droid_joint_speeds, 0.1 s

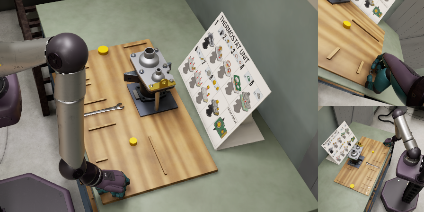R joints 44 63 -16 111 118 44 -159, 362 -297 810, 0 0 -100, 100 -7 0, 10, tips 18 29 106, 18 65 107, 6 43 74, -10 40 66, -21 39 59. Torso joints 781. Base. Camera 175 -1045 2104, 26 61 -75, 94 -35 5

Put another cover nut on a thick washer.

[0.00, 0.00, 0.00, 0.00, 0.00, 0.00, 0.00, 0.93, -0.010, 0.051, 0.000, 0.002, -0.051, 0.004, 0.000, 0.000, 0.000, 0.000, 0.000, 0.000, 0.000, 0.000, 0.000, 0.000, 0.000, 0.000, 0.00]
